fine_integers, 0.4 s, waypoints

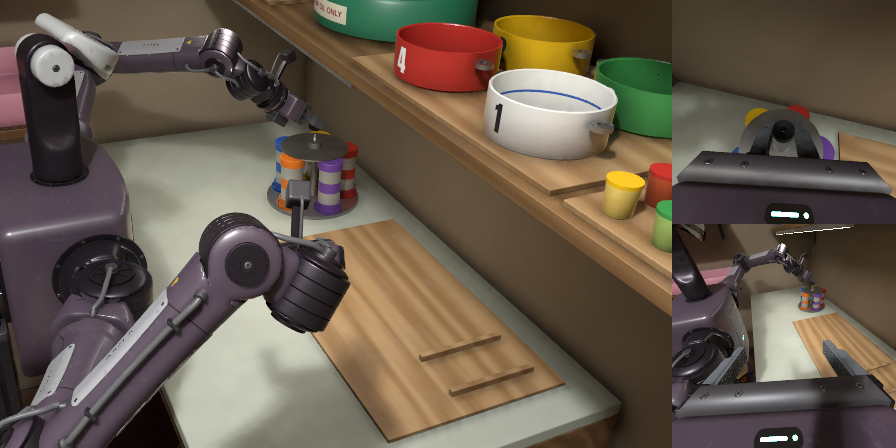R 254 -321 327, 21 91 -36, 98 -22 0, 110. L 624 342 188, 81 14 -58, 17 -99 0, 30. Base. Camera -54 -1059 827, 41 77 -50, 90 -44 5
25382,-32106,32703,-16664,-13343,-11455,11000,62381,34215,18833,-27101,-2335,-14051,2994,0,0,0

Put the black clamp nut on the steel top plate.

25388,-32088,32705,-16662,-13340,-11457,11000,62329,34154,18594,-27098,-2332,-14056,2018,-2,-4,1
